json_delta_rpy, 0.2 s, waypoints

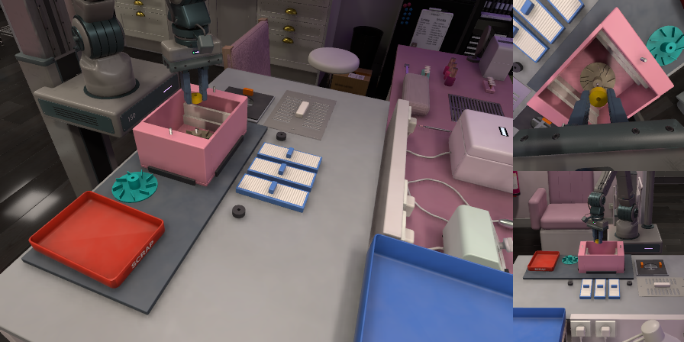R 460 -176 1035, -1 0 -100, -62 -78 0, 25. Base. Camera 803 -760 1399, -24 72 -65, 94 35 5

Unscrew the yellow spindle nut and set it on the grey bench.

{"arm": {"position": {"x": 32.6, "y": -40.4, "z": -1.1}, "rotation": {"roll": 0.0, "pitch": 0.0, "yaw": -3.5}, "grip": 0.00}, "base": {"forward": -0.1, "left": 0.0, "turn_left": 0.0}}
